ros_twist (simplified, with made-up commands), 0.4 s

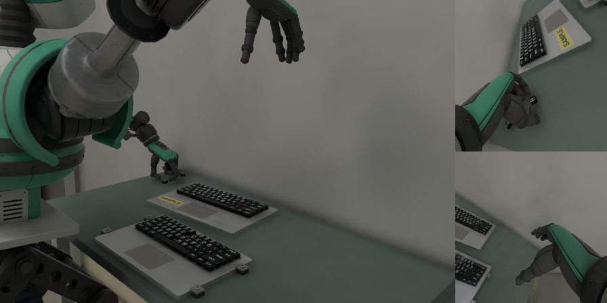R 419 -265 454, 0 0 -100, 100 0 0, 96, tips 15 -12 123, 21 106 124, 4 106 125, -13 107 122, -28 104 102. L 577 304 6, 0 -2 -100, -40 92 -2, 16, tips 17 -25 106, 17 -69 107, 7 -43 74, -10 -40 66, -21 -39 60. Base. Camera -252 -855 500, 67 69 -26, 72 -69 2

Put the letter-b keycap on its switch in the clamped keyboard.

right_twist: {linear: {x: 0.000, y: 0.000, z: 0.000}, angular: {x: 0.00, y: 0.00, z: 0.00}}
right_gripper: {position: 0.096}
right_thumb: {thumb_x: 0.000, thumb_y: 0.000, thumb_z: 0.000}
right_index: {index_x: 0.000, index_y: 0.000, index_z: 0.000}
right_middle: {middle_x: 0.000, middle_y: 0.000, middle_z: 0.000}
right_ring: {ring_x: 0.000, ring_y: 0.000, ring_z: 0.000}
right_little: {little_x: 0.000, little_y: 0.000, little_z: 0.000}
left_twist: {linear: {x: 0.002, y: -0.004, z: -0.010}, angular: {x: 0.00, y: 0.00, z: 0.00}}
left_gripper: {position: 0.008}
left_thumb: {thumb_x: 0.000, thumb_y: 0.000, thumb_z: 0.000}
left_index: {index_x: -0.001, index_y: 0.009, index_z: 0.000}
left_middle: {middle_x: 0.000, middle_y: 0.000, middle_z: 0.000}
left_ring: {ring_x: 0.000, ring_y: 0.000, ring_z: 0.000}
left_little: {little_x: 0.000, little_y: 0.000, little_z: 0.000}
cmd_vel: {linear: {x: 0.000, y: 0.000}, angular: {z: 0.000}}
